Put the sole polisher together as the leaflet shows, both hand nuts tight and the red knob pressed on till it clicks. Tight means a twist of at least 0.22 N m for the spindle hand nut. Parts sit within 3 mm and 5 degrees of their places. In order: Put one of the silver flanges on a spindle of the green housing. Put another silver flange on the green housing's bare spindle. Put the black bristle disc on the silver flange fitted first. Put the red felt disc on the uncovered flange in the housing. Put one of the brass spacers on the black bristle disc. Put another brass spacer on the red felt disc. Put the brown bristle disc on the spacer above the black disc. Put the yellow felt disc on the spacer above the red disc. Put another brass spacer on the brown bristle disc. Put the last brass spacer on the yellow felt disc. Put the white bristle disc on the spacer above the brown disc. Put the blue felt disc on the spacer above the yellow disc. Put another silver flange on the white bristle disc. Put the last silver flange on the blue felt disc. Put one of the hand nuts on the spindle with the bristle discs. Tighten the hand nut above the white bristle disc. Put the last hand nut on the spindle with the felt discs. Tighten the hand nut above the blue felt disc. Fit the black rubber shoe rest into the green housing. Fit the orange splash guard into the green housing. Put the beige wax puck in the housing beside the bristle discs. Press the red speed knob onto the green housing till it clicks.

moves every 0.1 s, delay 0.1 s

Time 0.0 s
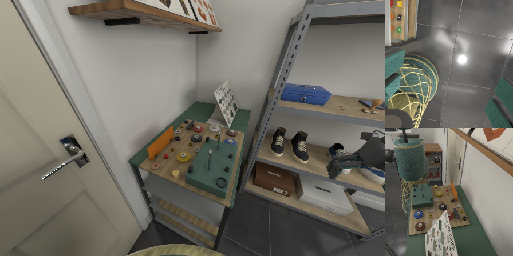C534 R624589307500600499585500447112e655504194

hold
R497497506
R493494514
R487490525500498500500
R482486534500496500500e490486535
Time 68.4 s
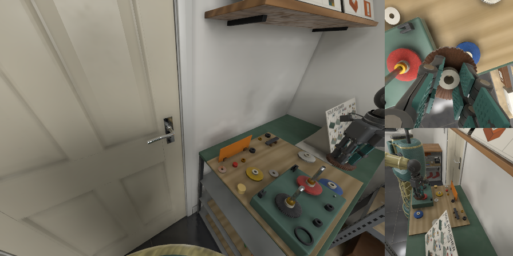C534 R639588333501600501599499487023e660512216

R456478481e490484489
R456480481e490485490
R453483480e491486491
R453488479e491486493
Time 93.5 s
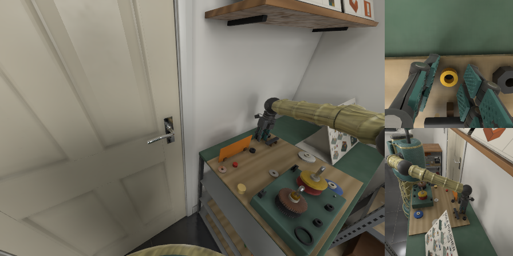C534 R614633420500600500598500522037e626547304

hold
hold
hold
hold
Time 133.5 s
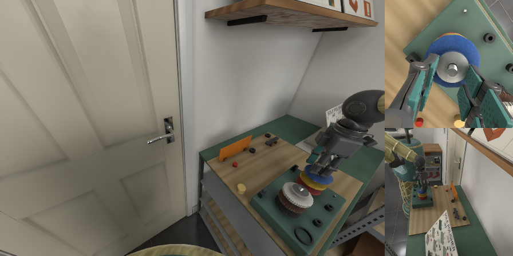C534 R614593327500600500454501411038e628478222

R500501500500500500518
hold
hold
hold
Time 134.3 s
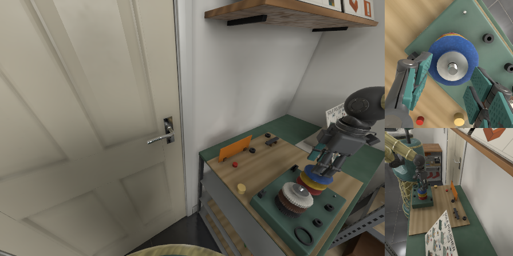C534 R614590327500600501454501411056e627477221

R507482539499482500500e511513525
R508495547500473500500e516521536
R508504550500466500500e518527542
R508510549500464500500e517530542
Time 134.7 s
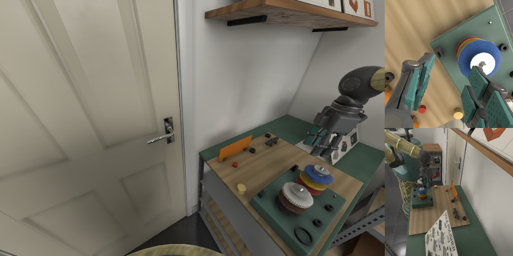C534 R616582343500600500479500402049e630482231

R509513548501463500500e516531542
R508515548501462500500e513532541
R508518547501462499500e510534542
R508520547501463499500e508535541
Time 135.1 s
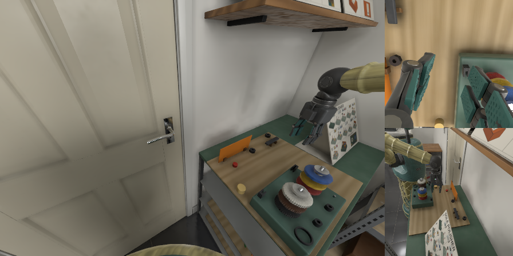C534 R620587364499600499534500406049e637495250

R508520546501463500500e505535540
R507521545501463500500e503536539
R507522545501463499500e500537539
R507524545501463499500e497537539
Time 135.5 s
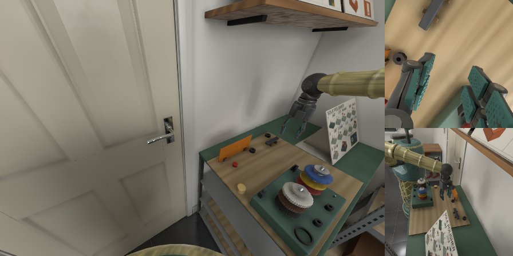C534 R624595384499600499580500439049e639511268

R507525544501463499500e494537538
R507525543501462499500e491538538
R507526543501463500500e487539537
R507528542501463500500e484541537
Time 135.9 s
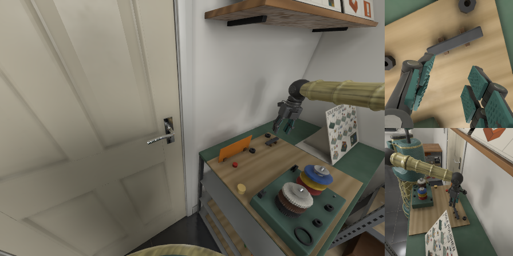C534 R627606403500600499600500492049e636528285

R507529541501464499500e481542537
R507531541501465499500e475543537
R505530535502473499500e476538532
R504526526502485499500e480531524
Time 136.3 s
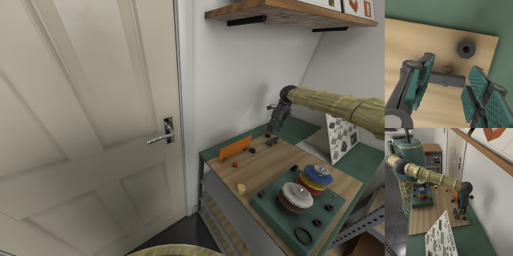C534 R630618421499600499589502545049e627547302

R503516515501493499500
R501507505
hold
R500500500
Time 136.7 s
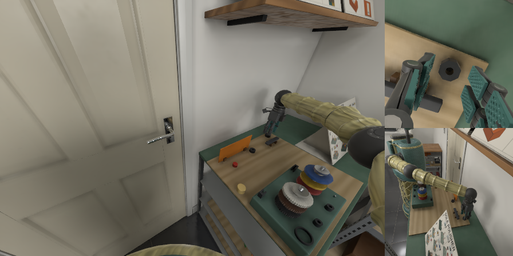C534 R631625429499600499581501558049e620556310

hold
hold
hold
R500507500500501499500
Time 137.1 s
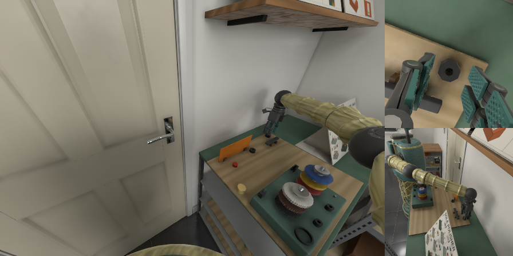C534 R631625429500600500581500558049e620556310

R500514500
R499516500
R500512500
R500507500
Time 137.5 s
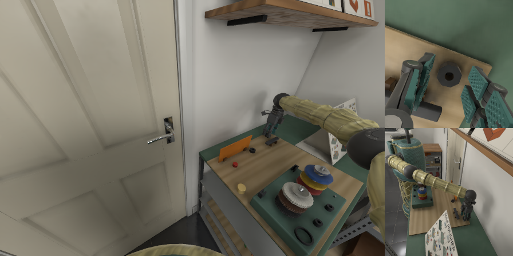C534 R631630429500600500582500557049e620558310

R500503500
R500501500
R500500500500500500460
R500500500500500500460
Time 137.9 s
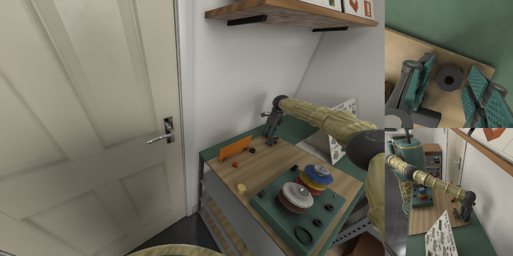C534 R631632429500600500582500557049e621559310

R500500500500500500460
R500500500500500500468
hold
hold
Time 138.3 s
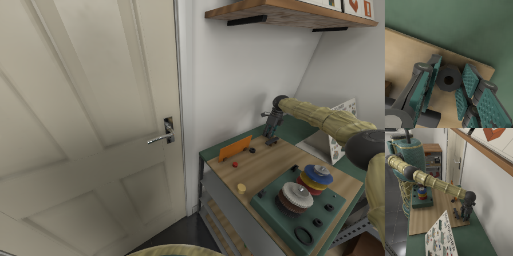C534 R631633429500600500582500557032e620559310

hold
hold
R499501500
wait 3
R499487500
R499473499
R497458491500498500500e508476488
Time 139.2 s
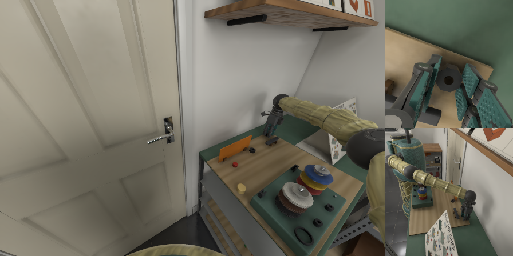C534 R631629429500600500582500557032e620558310

R494454482500494500500e517468479
R491456471500485501500e525462469
R487463462500476501500e530463463
R485470457499468500500e531470459
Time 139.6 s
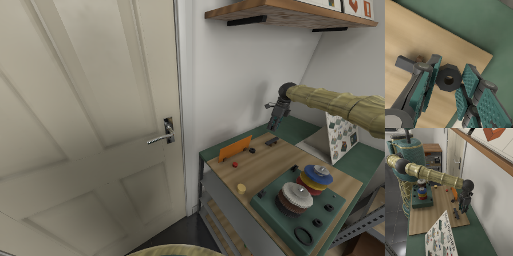C534 R628611419501600501571499570032e627544301

R484474455499463500500e530477460
R484479454499461501500e528481461
R484481453498461501500e526486462
R484482452498461501500e525490462
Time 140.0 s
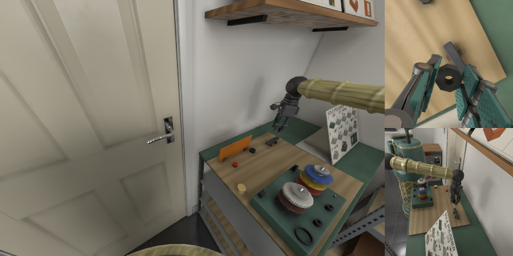C534 R621600400501600501524499597032e641532283

R483484452499461500500e524493463
R483486453499461500500e522495464
R483487452499461500500e521498465
R484488452498461501500e519499465
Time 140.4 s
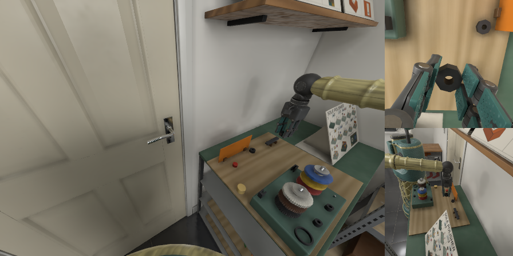C534 R614593379501600501465499594032e651528266

R484489451498461501500e518501466
R483489451499462500500e517503467
R482491451499461500500e516504468
R483491451499461500500e515505468
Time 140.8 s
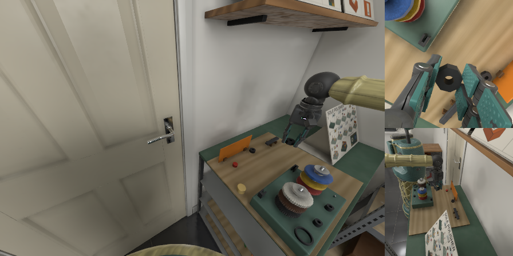C534 R607588357501600501419500559032e660528250

R483492451499461500500e514506469
R483493451498461500500e513508470
R483494450498461500500e512508470
R483495450499461500500e511509471
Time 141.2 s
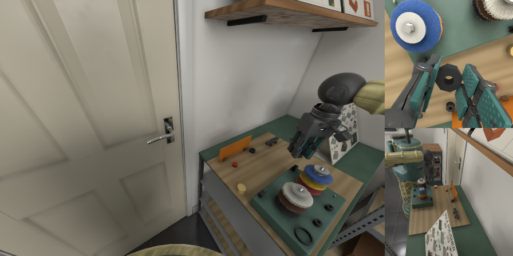C534 R600585335501600501400501504032e666531236

R482495450499461500500e510509472
R482498450498464500500e509510474
R483500451498469500500e508509474
R486502459499479501500e506507477
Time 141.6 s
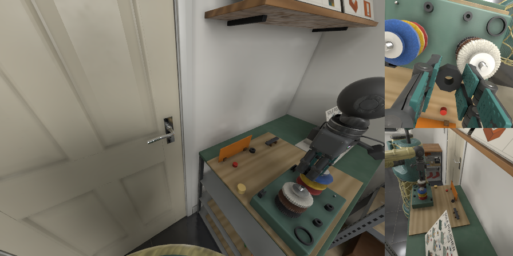C534 R593584313501600501413501450032e670534223

R490504471499490501500e504505484
R494504485
hold
hold
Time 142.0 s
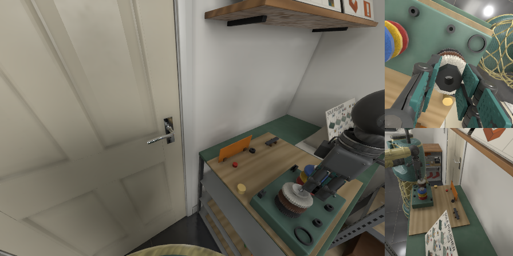C534 R589585302500600501421501438032e672537216

hold
R495501504500499500500
R490502508
R488504509
